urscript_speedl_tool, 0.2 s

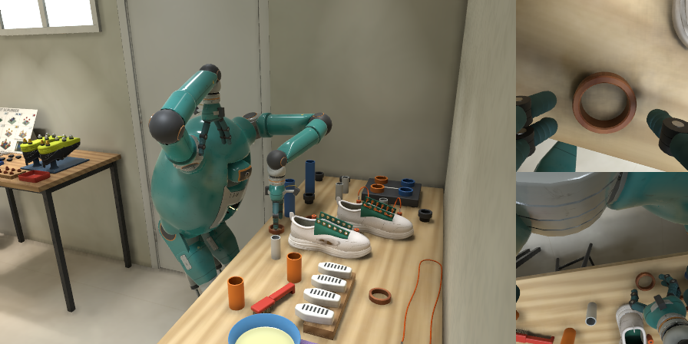R -160 366 1357, 0 100 0, 49 0 87, 126, tips 0 -75 146, 12 74 147, -12 74 147. L 48 667 1386, -2 100 0, -11 0 -99, 71, tips 0 44 145, 12 -43 147, -12 -43 147. Base. Camera 710, -1 32 95, 100 3 0

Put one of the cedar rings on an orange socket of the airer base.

speedl(in_tool([0.000, 0.000, 0.000, 0.00, 0.00, 0.00]), a=5) # right
rq_move(0) # right
set_thumb([0.000, 0.000, 0.000]) # right
set_index([0.000, 0.000, 0.000]) # right
set_middle([0.000, 0.000, 0.000]) # right
speedl(in_tool([0.005, 0.002, 0.088, 0.00, 0.00, 0.00]), a=5) # left
rq_move(131) # left
set_thumb([0.000, -0.015, -0.002]) # left
set_index([0.000, 0.012, -0.002]) # left
set_middle([0.000, 0.012, -0.002]) # left
set_base([0.000, 0.000, 0.00])
